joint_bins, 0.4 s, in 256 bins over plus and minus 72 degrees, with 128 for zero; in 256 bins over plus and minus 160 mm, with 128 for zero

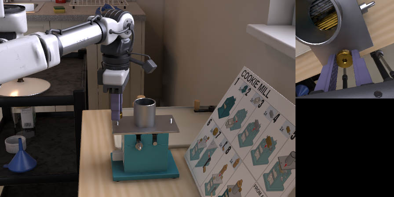R joints 113 96 -76 139 105 -94 -119, 467 -207 162, 0 1 -100, -55 -83 -1, 24. Torso joints 581. Base. Camera 87 -1064 554, 45 82 -35, 88 -47 2

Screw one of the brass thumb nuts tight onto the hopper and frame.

128 126 125 129 124 129 128 0 128 128 128 128
